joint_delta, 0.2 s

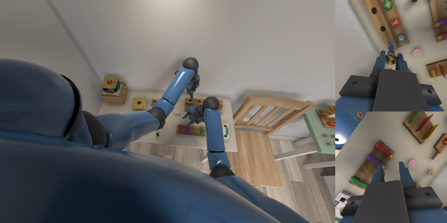R joints -26 14 90 22 -99 -130, 451 57 888, -11 37 -92, 35 88 31, 39. L joints -9 30 79 8 -101 -97, 621 101 949, 10 -15 -98, -94 30 -14, 29. Torso joints 737. Base. Camera 88 26 1644, 43 19 -88, 41 -91 0

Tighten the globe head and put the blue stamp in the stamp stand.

R481498507444459420500 L472573366434502571496 B500500500
